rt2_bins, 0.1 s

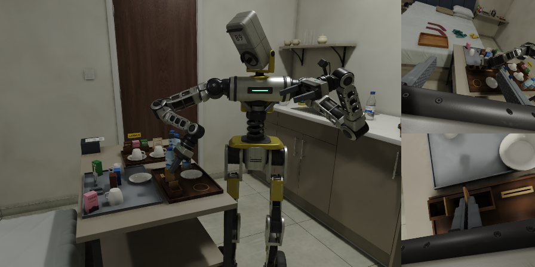R 351 -389 98, 28 -50 -82, -87 -49 0, 3. L 426 84 446, 24 -93 -29, -96 -27 7, 110. Base. Camera 1488 -104 587, -96 -13 -26, -13 99 -1

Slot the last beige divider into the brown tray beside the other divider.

0 128 128 127 128 128 128 255 128 128 128 128 128 128 0 128 128 128
